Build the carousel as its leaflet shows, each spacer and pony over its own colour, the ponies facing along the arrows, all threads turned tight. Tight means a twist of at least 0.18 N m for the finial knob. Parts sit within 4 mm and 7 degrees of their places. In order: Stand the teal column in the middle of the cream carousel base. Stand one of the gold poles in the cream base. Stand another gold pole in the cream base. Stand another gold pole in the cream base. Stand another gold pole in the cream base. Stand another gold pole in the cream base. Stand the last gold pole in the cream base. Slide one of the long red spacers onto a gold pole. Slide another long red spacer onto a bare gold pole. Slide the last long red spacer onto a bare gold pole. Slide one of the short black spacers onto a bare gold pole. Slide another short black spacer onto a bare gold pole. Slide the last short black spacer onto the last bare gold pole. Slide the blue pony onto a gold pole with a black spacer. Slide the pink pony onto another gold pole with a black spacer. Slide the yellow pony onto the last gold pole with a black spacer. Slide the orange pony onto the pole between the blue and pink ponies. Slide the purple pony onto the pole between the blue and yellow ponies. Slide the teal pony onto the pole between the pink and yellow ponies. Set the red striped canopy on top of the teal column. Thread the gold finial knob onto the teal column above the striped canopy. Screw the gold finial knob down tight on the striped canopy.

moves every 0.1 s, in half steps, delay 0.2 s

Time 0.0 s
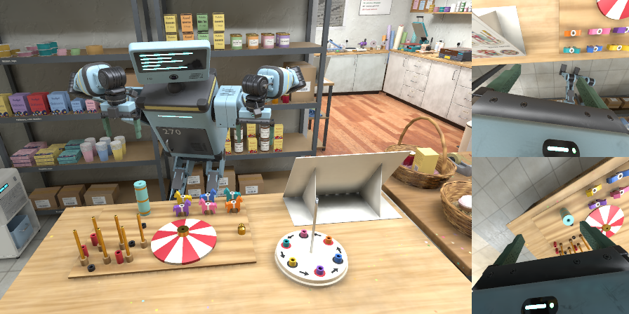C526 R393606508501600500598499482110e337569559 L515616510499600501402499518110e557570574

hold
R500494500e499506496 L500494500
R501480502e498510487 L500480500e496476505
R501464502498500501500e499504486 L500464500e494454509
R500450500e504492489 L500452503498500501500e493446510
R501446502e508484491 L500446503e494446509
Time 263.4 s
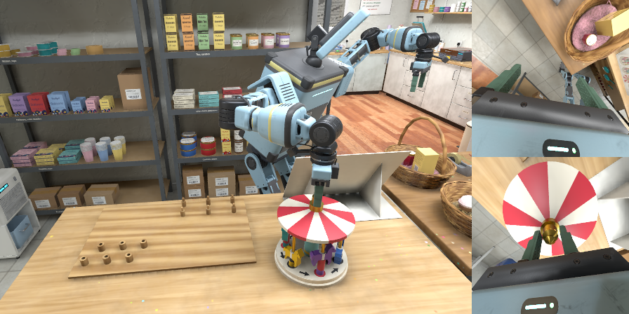C526 R557628430500600500524500597036e496576478 L713593613499600500432499427110e678541681

R500500500500458500500
R500500500502428499500
R500500500502406499500
R500500500500398500500e500506497
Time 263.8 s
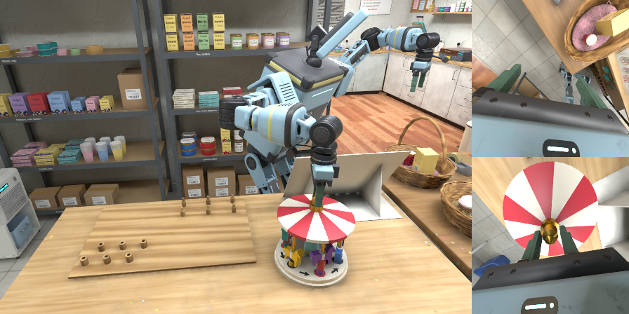C526 R557628431500600500501500600036e496575478 L714593613499600500432499427110e678541681

R500500500500394500500
R499502498501394502500
R500500500500396500500
R500500500502396499500
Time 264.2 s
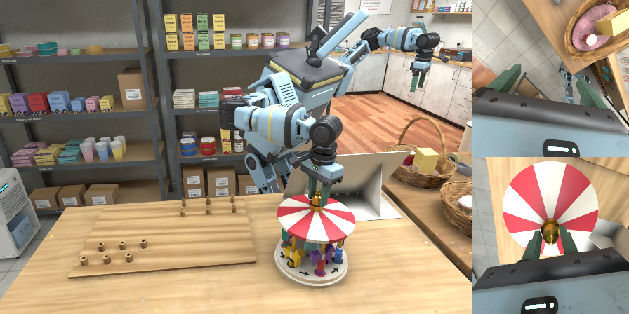C526 R557628430500600500430500571036e496576478 L714593613499600500432499427110e678541681

R500500500502394499500e500506497
R500500500500394500500
R500500500500394500500
R502498499502394499500
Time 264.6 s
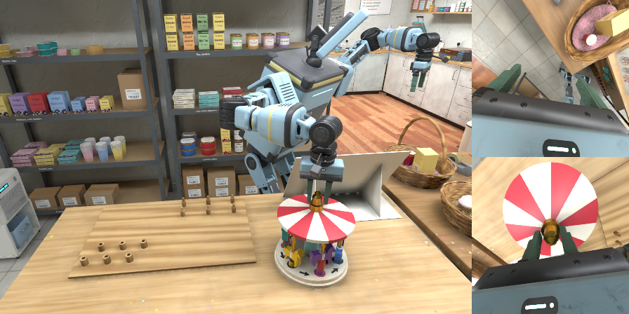C526 R557628430500600500400500500036e496576478 L714593613499600500432499427110e678541681

R500500500502394499500
R500502500500396500500e499506498
R500500500500396500500
R500500500501394502500
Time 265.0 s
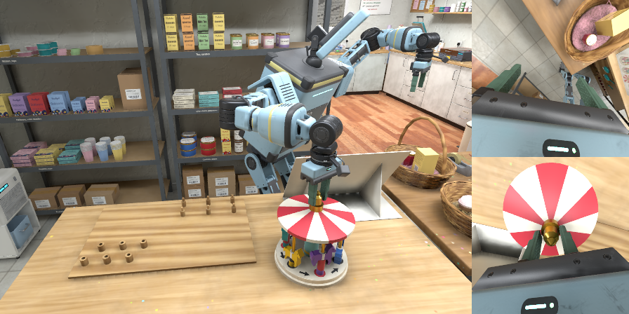C526 R557628430500600500431500428036e496576478 L714593613499600500432499427110e678541681

R500498500502394499500
R500500500502394499500
R500502500500396500500e499504498
R500500500500396500500
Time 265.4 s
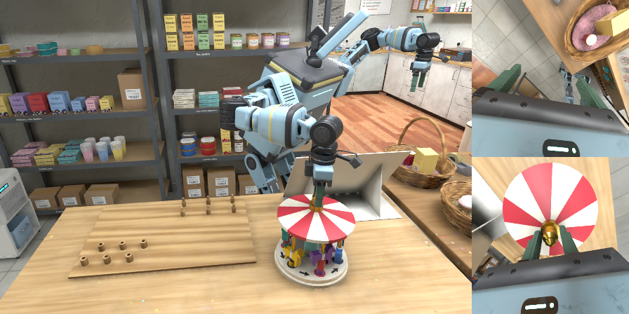C526 R557628430500600500504500400036e496576478 L714593613499600500432499427110e678541681

R500500500503394500500
R500500500503394500500
R500500500502394499500e499504498
R500500500502394499500
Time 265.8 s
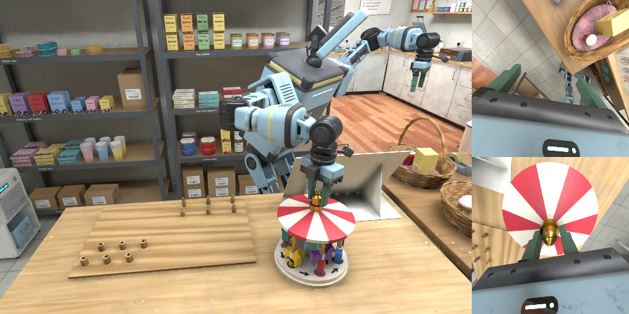C526 R557628430500600500575500433036e497576478 L714593613499600500432499427110e678541681

R500500500500396500500
R500500500500396500500
R500500500500396500500e499504498
R500500500502410499500
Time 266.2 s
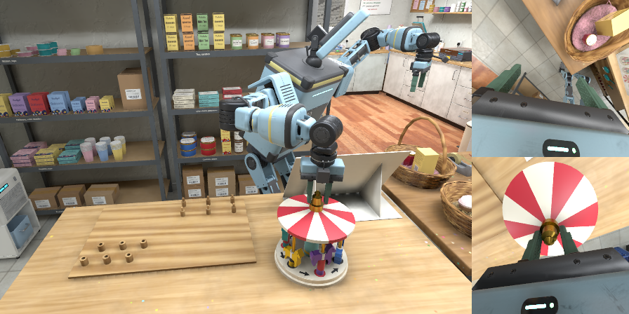C526 R557628430500600500600500507036e496576478 L713593613499600500432499427110e678541681

R500502500502430499500
R499500498500460500500
hold
R500500500500498500500
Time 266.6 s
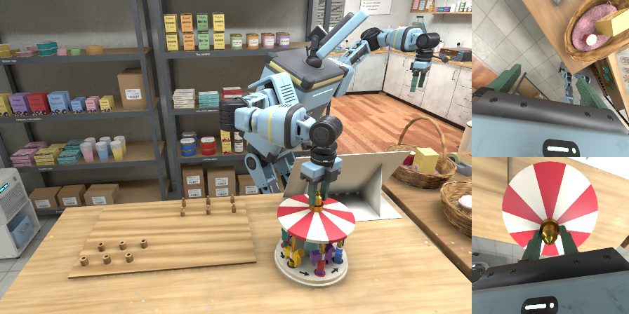C526 R557628430500600500578500563036e496577478 L713593613499600500432499427110e678541681

R500500500500500500464
hold
hold
hold
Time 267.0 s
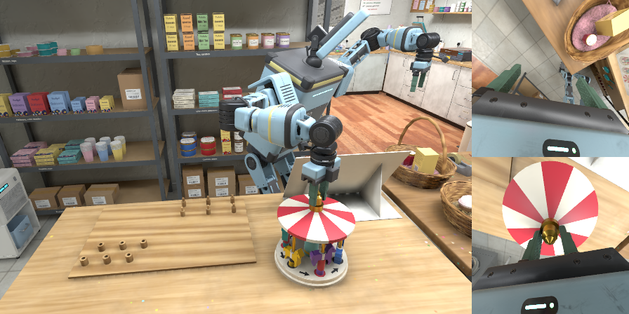C526 R557628430500600500576500565028e496577478 L714593613499600500432499427110e678541681

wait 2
R501500502500520500500
R501500502500544500500
R501500502500572500500
R501500502498594501500e499504498
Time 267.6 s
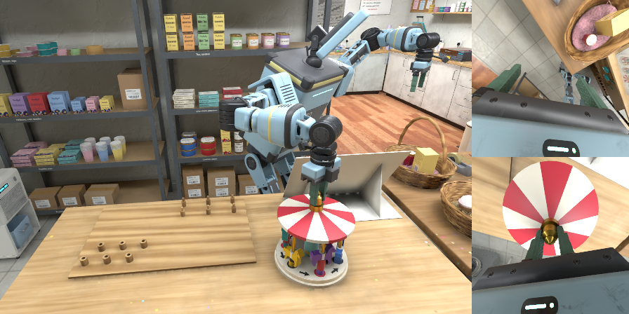C526 R557628430500600500583500556027e496577478 L713593613499600500432499427110e678541681

R501500502498604501500
R501500502498606501500
R503500500498606501500
R504500502498606501500
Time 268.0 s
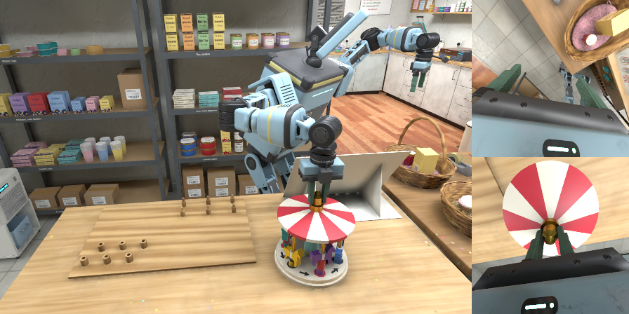C526 R556628430500600500599500490027e496577478 L713593613499600500432499427110e678541681

R504500502498606501500e500504497
R504500502498606501500
R506500501498606501500
R506500501498606501500
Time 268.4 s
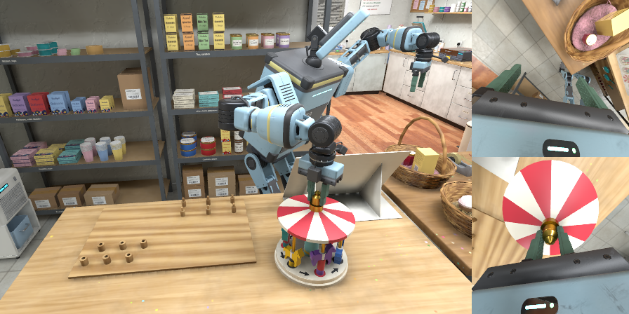C526 R556628430500600500562500422027e496577478 L713593613499600500432499427110e678541681

R506500501500606500500
R506500498499606498500e500504497
R506500498497608500500
R506500498497608500500
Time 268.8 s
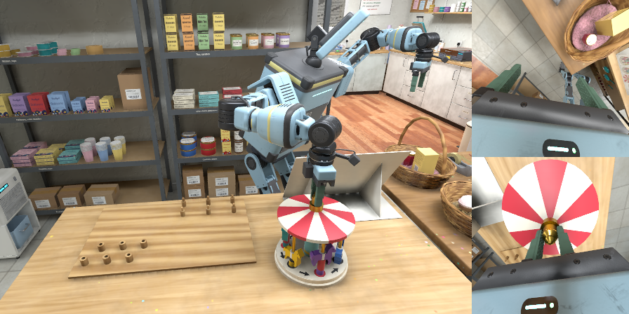C526 R556628431500600501487500401027e496577478 L713593613499600500432499427110e678541681

R506500498497606500500
R505500496497606500500
R505500496497606502500
R505500496497606502500e503500498
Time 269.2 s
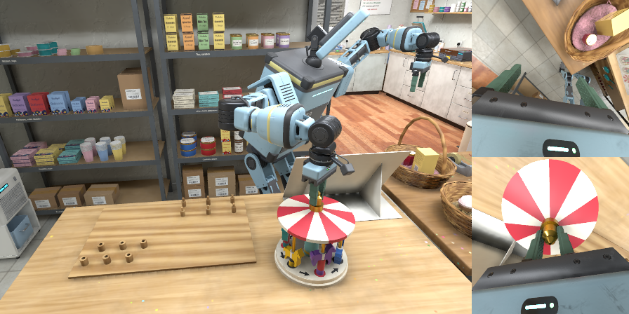C526 R556628431500600501420501441027e496576479 L713593613499600500432499427110e678541681

R504500495497608502500
R504500495497608502500
R504500495497606502500
R502500496498606501500e500504497
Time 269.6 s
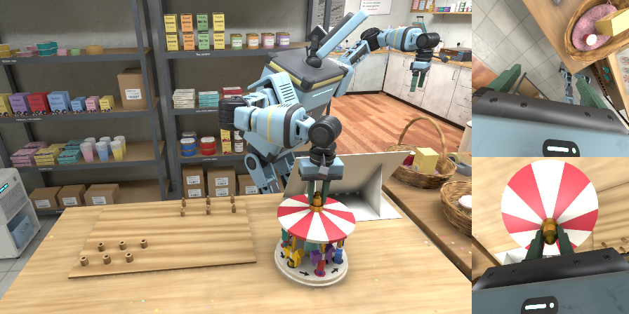C526 R557628431501600501401500517027e496576478 L713593613499600500432499427110e678541681

R502500496498606501500
R502500496498606501500
R502500496500608503500
R500500497500604503500
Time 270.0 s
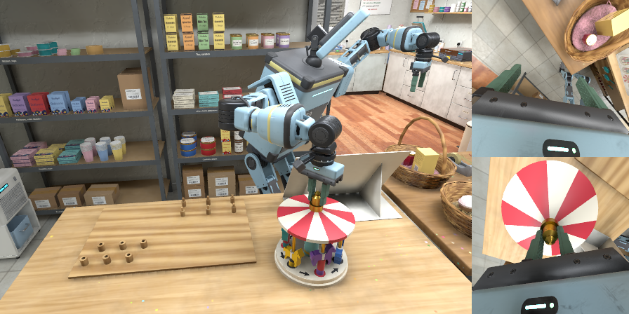C526 R557628431501600500443500582027e496576478 L713593613499600500432499427110e678541681

R500500497498592501500
R500500497498572501500e500506497
R499500498498540501500
R500500500498514501500
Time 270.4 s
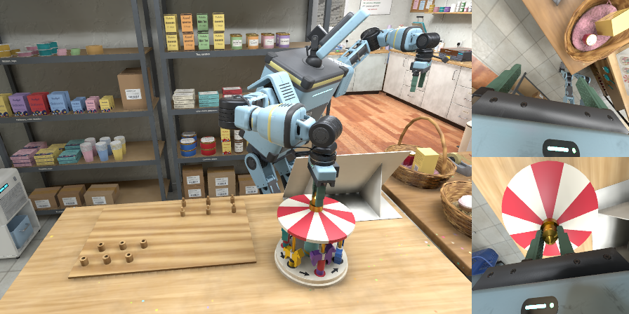C526 R557628431501600500512500599027e496576478 L714593613499600500432499427110e678541681

hold
hold
R500500500498500501510
R500500500500500500509
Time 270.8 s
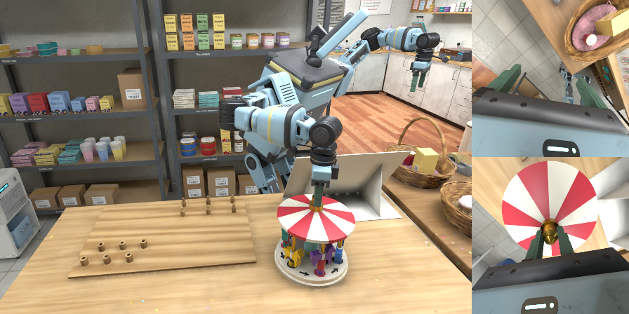C526 R557628430500600500524500597027e496576478 L714593613499600500432499427110e678541681

hold
hold
R500500500498496501500
R500500500498480501500
R500500500500458500500
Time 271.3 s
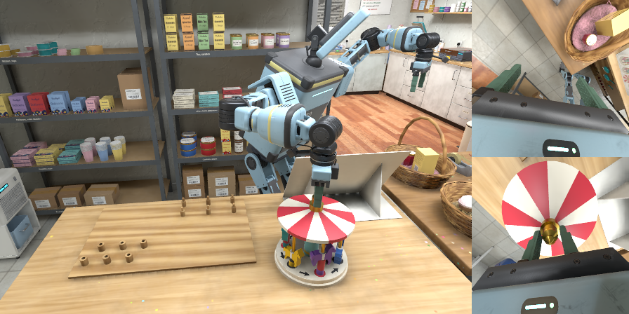C526 R557628430500600500523500597036e496576478 L714593613499600500432499427110e678541681

R499500498502430499500
R499500498502408499500
R500500500500398500500
R501500502500394500500
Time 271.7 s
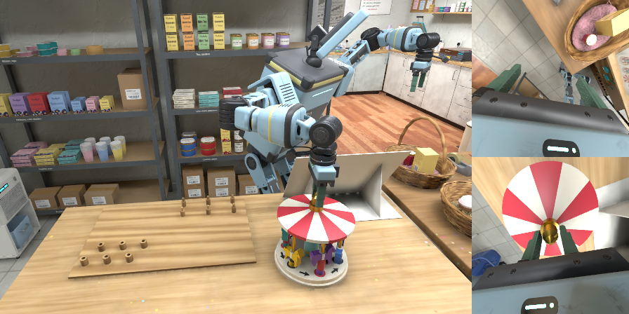C526 R557628430500600500483500599036e496576478 L714593613499600500432499427110e678541681

R500500500500394500500e500506497
R500500500500394500500
R500500500501394502500
R500498500500394500500
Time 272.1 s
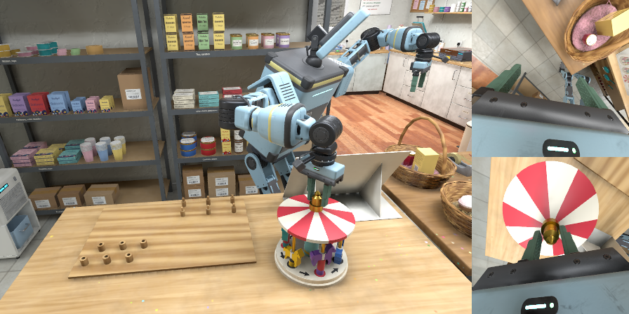C526 R557628430500600500417500556036e496576478 L714593613499600500432499427110e678541681

R500500500502396499500
R500502500502396499500e499506498
R500500500500394500500
R500502500501394502500
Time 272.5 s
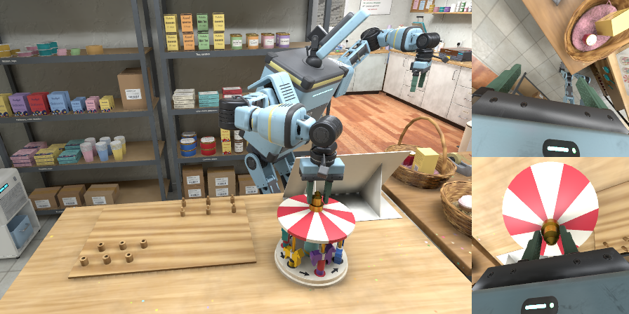C526 R557628430500600500402500480036e496576478 L714593613499600500432499427110e678541681

R502498499502394499500
R500500500502394499500
R498500501500396500500e497504500
R500500500500396500500
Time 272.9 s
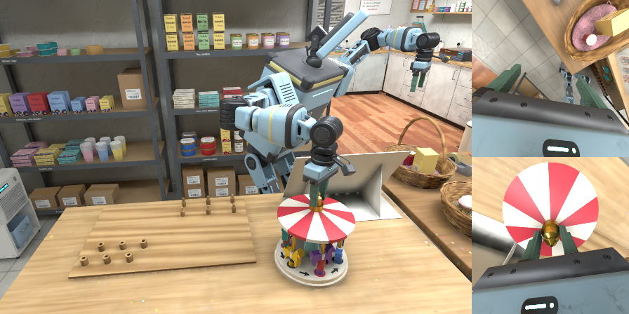C526 R557628430500600500447500415036e497576478 L714593613499600500432499427110e678541681

R499502498502394499500
R502500499502394499500
R500500500500396500500e500504497
R500500500501396502500
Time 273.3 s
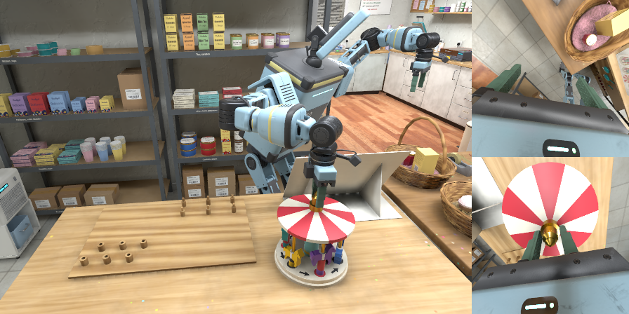C526 R557628430500600500524500403036e496576478 L714593613499600500432499427110e678541681

R498500501503394500500
R500500500502394499500
R500500500500394500500e497504500
R500498500500394500500
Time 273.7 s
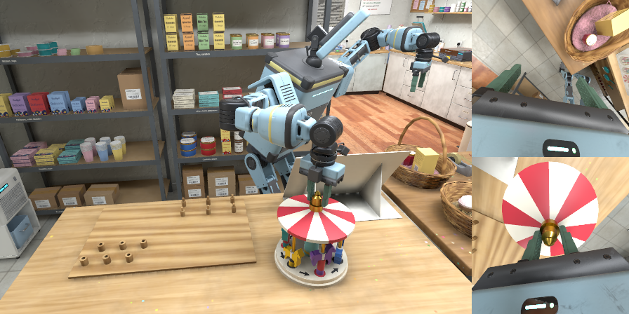C526 R557628430500600500586500449036e496576478 L714593613499600500432499427110e678541681

R500500500502396499500
R500500500502398499500
R500500500500410500500e500504497
R500500500500428500500
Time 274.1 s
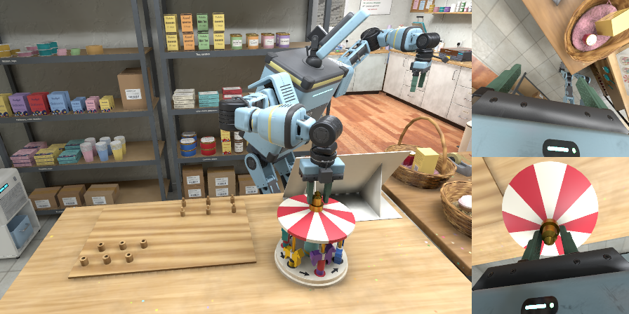C526 R557628430500600500596500526036e496577478 L714593613499600500432499427110e678541681

R500502500501460502500
R500500500500486500500
R500500500500498500500
R500500500500502500464
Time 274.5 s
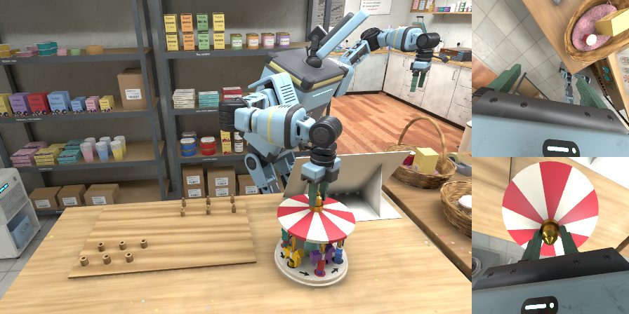C526 R557628430500600500576500565036e496577478 L713593613499600500432499427110e678541681

hold
R500500500500500500500
hold
hold
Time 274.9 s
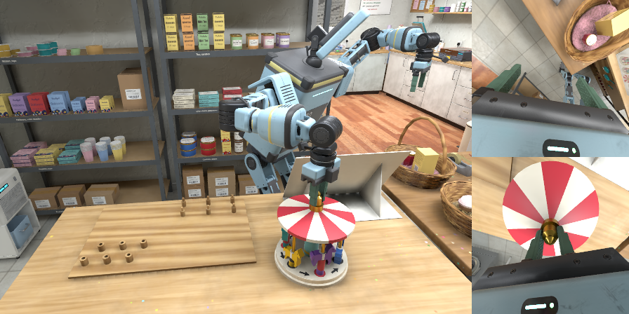C526 R557628430500600500576500565027e496577478 L713593613499600500432499427110e678541681

hold
R501500502500520500500
R501500502500544500500
R501500502500572500500
R503500500500594500500
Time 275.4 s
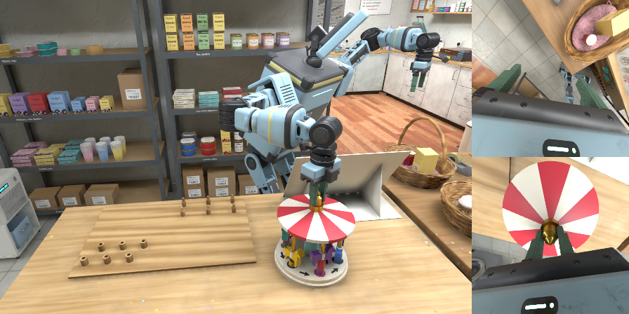C526 R557628430500600500585500552027e496577478 L713593613499600500432499427110e678541681

R503500500498604501500e499504498
R503500500498606501500
R503500500498606501500
R503500500498608501500
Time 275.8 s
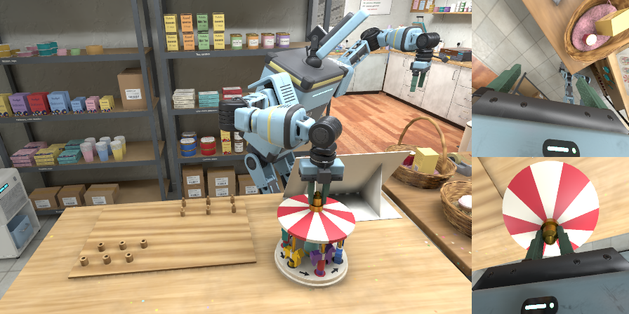C526 R556628430500600501598500480027e496577478 L713593613499600500432499427110e678541681

R504500502498608501500
R506500501498602501500e500504497
R506500501498576501500
R504500499498550501500
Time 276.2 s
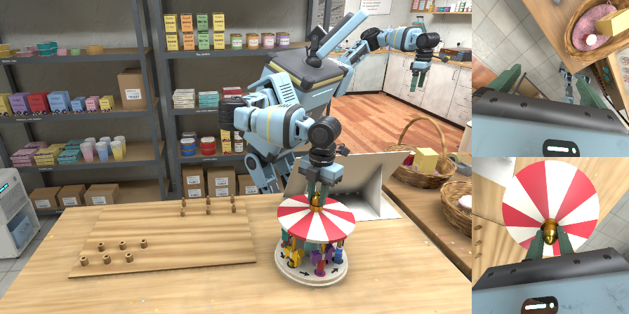C526 R556628430500600500555500416027e496577478 L713593613499600500432499427110e678541681

R504500499500538500500
R504500499500536500500
R504500499500536500500
R506500498500540500500
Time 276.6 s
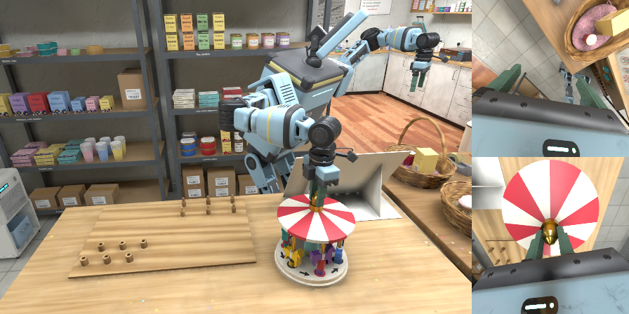C526 R556628430500600500525500403027e496577478 L713593613499600500432499427110e678541681

R506500498498566501500
R506500498498592501500
R506500498497604500500
R506500498497606500500e499504498
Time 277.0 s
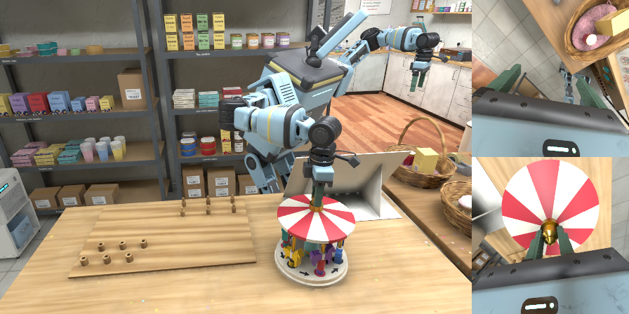C526 R556628431500600501477500403027e496576478 L713593613499600500432499427110e678541681

R505500496497606500500
R500500500500460500500
R498500501
hold
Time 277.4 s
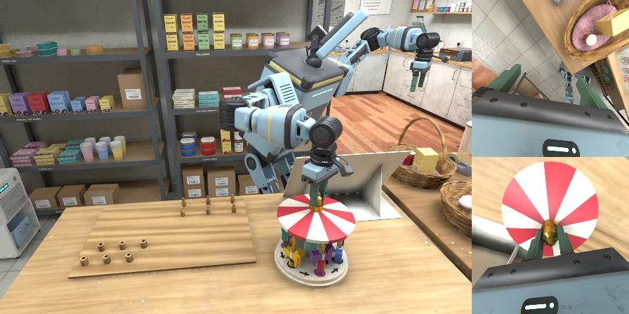C526 R557628430500600500435500424027e496577478 L714593613499600500432499427110e678541681

hold
hold
R498500501503512500500
R498500501501522502500
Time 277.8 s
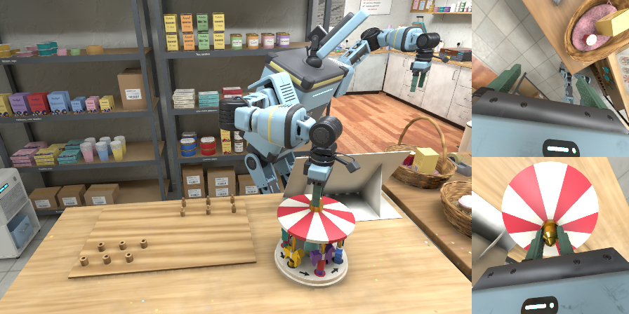C526 R557628430500600500456500410027e496576478 L714593613499600500432499427110e678541681

R498500501500528500500
R498500501500528500500
R498500501500528500500
R498500501500528500500
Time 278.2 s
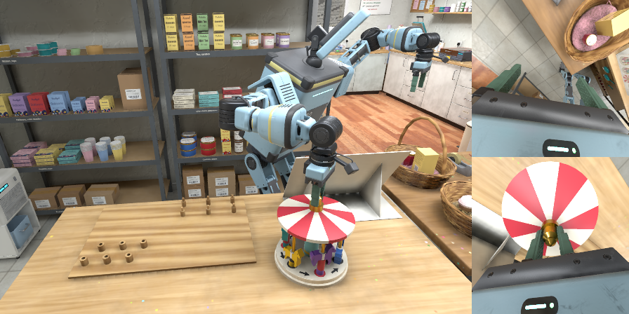C526 R557628430500600500441500419027e496576478 L714593613499600500432499427110e678541681

R498500501500528500500
R498500501500528500500
R498500501500518500500
hold
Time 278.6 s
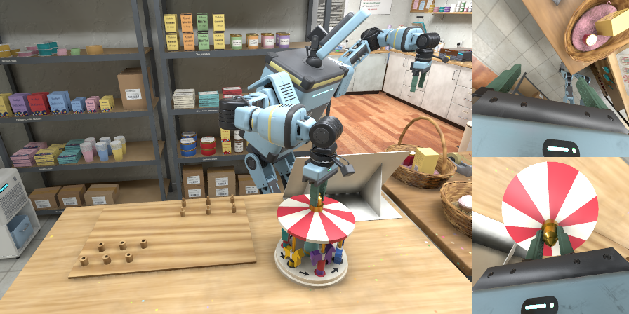C526 R557628430500600500427500431027e496576478 L714593613499600500432499427110e678541681

hold
R498500501500504500519
hold
hold
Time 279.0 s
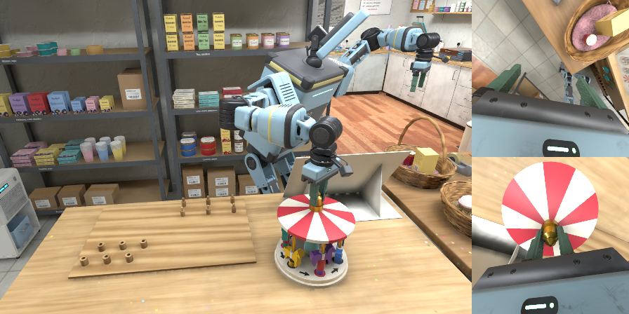C526 R557628430500600500426500433034e496576478 L714593613499600500432499427110e678541681

hold
R500488500
R500464500
R499444506
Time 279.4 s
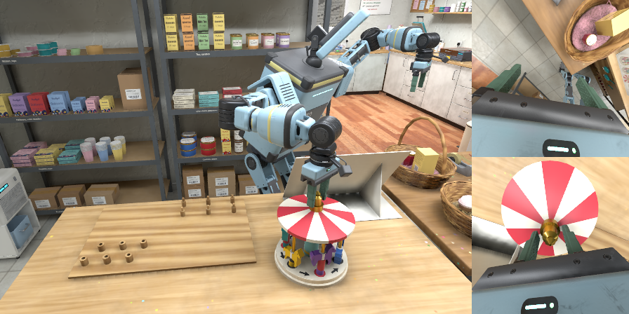C526 R556627431500600500425500434046e496576478 L714593613499600500432499427110e678541681

R496436518
R492438543501500502514
R487448572
R481460592500498500500
